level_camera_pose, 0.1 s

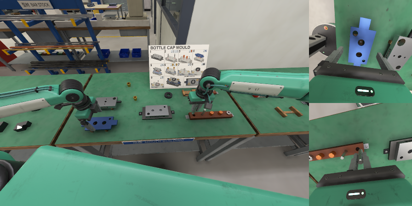R 229 468 348, 1 100 1, -100 1 -5, 15. L -315 482 290, 0 100 0, -5 0 100, 107. Camera 551, 0 77 64, 100 0 0
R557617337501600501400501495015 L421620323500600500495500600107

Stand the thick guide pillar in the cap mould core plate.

R546615337501600501400501495000 L421621323
